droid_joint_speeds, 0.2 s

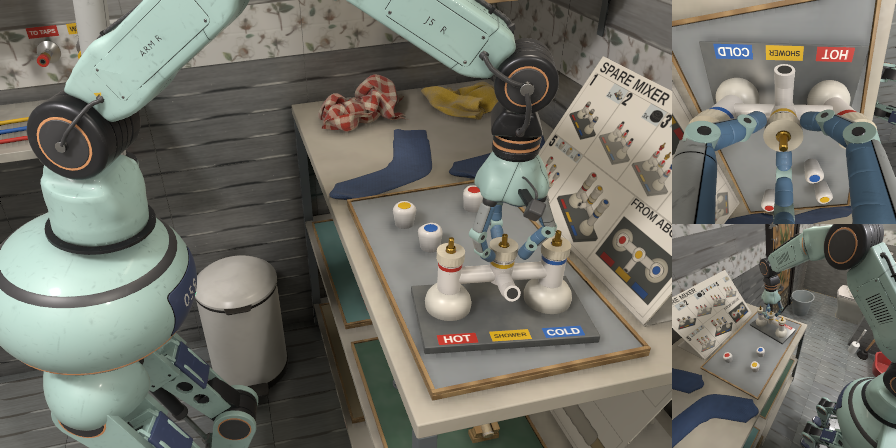R joints 9 38 78 2 57 -164, 570 -94 134, 0 1 -100, -90 44 1, 40, tips 0 -29 146, 24 14 146, -24 14 146. Torso joints 280. Base. Camera 366 -806 645, -4 84 -54, 100 1 -6

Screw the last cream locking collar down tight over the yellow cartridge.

[0.00, 0.01, -0.01, 0.00, 0.01, -0.17, 0.75, 0.000, 0.015, -0.002, -0.014, -0.010, 0.000, 0.000, 0.000, 0.000, 0.000, 0.000, 0.000, 0.00]
